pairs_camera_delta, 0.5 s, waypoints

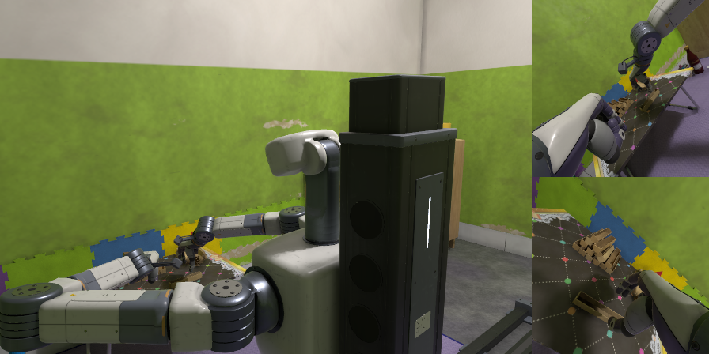R -304 339 1439, -8 95 31, -65 -29 70, 46, tips 15 18 124, 23 78 125, 6 80 125, -10 40 66, -22 38 59. L -349 318 1173, -5 78 62, 15 62 -77, 0, tips 21 -44 80, 17 -48 124, 6 -43 75, -10 -40 66, -22 -39 60. Base. Camera 966, -3 -98 -19

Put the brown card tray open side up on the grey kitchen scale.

R: position x=-7 y=+26 z=+1 rotation rx=+0.1 ry=+0.0 rz=+0.0 grip=-7 thumb thumb_x=+0 thumb_y=+2 thumb_z=+0 index index_x=+0 index_y=-5 index_z=+0 middle middle_x=+0 middle_y=-6 middle_z=+0 ring ring_x=+0 ring_y=+1 ring_z=+0 little little_x=+1 little_y=+1 little_z=+0 | L: thumb thumb_x=+0 thumb_y=+0 thumb_z=+0 index index_x=+0 index_y=+0 index_z=+0 middle middle_x=+0 middle_y=+0 middle_z=+0 ring ring_x=+0 ring_y=+1 ring_z=+1 little little_x=+0 little_y=+0 little_z=+0 | base forward=+0 left=+0 turn_left=+0.0
